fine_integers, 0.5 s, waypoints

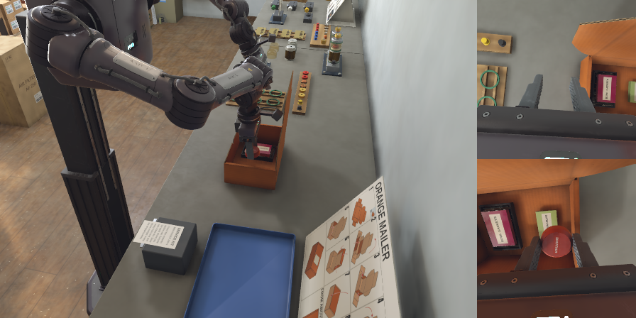R 440 79 125, 9 6 -99, 0 -100 -6, 47. L 439 385 208, 50 0 -87, 1 -100 0, 40. Base. Camera 600 -880 851, -16 77 -62, 98 22 1
44044,7895,12455,-30829,35,-1420,4673,43897,38504,20760,-30335,-137,-8159,4012,0,0,0

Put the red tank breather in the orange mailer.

44364,10685,3421,-31414,-4,21,6173,43893,38493,20757,-30333,-130,-8168,4012,1,6,-4
